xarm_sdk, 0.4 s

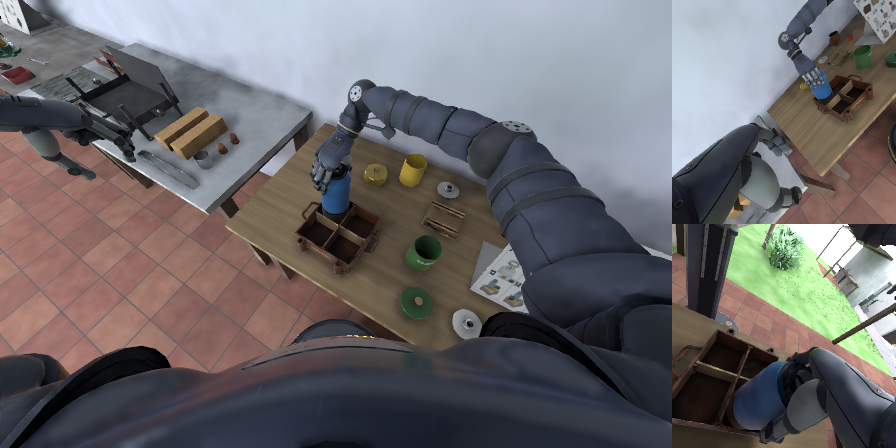R 549 -41 204, 0 -1 -100, -62 79 -1, 88, tips 16 -6 125, 21 98 126, 4 95 125, -12 92 121, -28 93 108. L 455 390 402, 1 0 -100, -64 77 0, 53, tips 15 -13 125, 24 -80 126, 7 -81 126, -10 -40 66, -22 -39 59. Base. Head -5 60. Camera 116 -5 704, 50 -4 -87, -9 -100 0
right.set_servo_cartesian([548.8, -41.4, 203.8, -179.6, -0.2, -142.0])
right.set_gripper_position(775)
right.move_thumb(15.7, -5.8, 124.7)
right.move_index(21.0, 98.2, 126.0)
right.move_middle(3.9, 95.4, 125.3)
right.move_ring(-12.0, 92.3, 121.4)
right.move_little(-27.7, 93.1, 107.7)
left.set_servo_cartesian([455.5, 390.0, 402.0, -179.9, 0.3, -139.9])
left.set_gripper_position(467)
left.move_thumb(15.1, -13.1, 124.7)
left.move_index(23.8, -80.5, 125.8)
left.move_middle(6.7, -81.2, 125.8)
left.move_ring(-9.8, -40.3, 65.6)
left.move_little(-21.5, -38.8, 59.5)
base.move(0.0, 0.0, 0.0)
head.move(-4.9, 60.0)

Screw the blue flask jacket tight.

right.set_servo_cartesian([548.7, -40.8, 201.8, -179.7, 0.0, -170.2])
right.set_gripper_position(638)
right.move_thumb(15.5, 24.4, 127.3)
right.move_index(20.0, 82.6, 128.0)
right.move_middle(4.3, 80.9, 124.3)
right.move_ring(-12.0, 92.0, 121.5)
right.move_little(-27.7, 93.4, 108.3)
left.set_servo_cartesian([456.1, 390.0, 401.8, -179.9, 0.3, -140.0])
left.set_gripper_position(468)
left.move_thumb(15.2, -12.8, 124.7)
left.move_index(23.8, -80.6, 125.8)
left.move_middle(6.7, -81.3, 125.8)
left.move_ring(-9.9, -40.3, 65.6)
left.move_little(-21.5, -38.9, 59.6)
base.move(-0.1, 0.0, 0.0)
